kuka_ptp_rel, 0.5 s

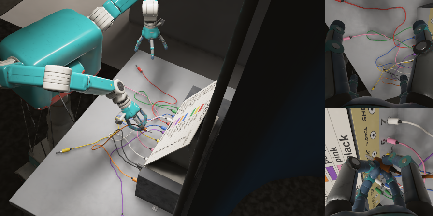R joints 122 23 -113 98 64 -47 -29, 530 34 188, 68 17 -72, -66 58 -48, 9, tips 0 -7 118, 17 0 122, 0 15 122, -4 0 116. L joints 146 108 -119 137 113 -89 -82, 291 357 297, 16 0 -99, 69 71 11, 126, tips 0 73 123, 73 0 123, 0 -73 123, -73 0 123. Torso joints 466. Base. Camera 1134 -842 1513, -34 57 -74, 77 63 13

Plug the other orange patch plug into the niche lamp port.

R: PTP_REL {A1 -6.56, A2 -10.04, A3 -1.29, A4 -11.71, A5 -2.57, A6 0.97, A7 0.90}
R: GRIP(0.0)
L: PTP_REL {A1 0.04, A2 0.02, A3 0.03, A4 0.07, A5 0.02, A6 -0.03, A7 0.07}
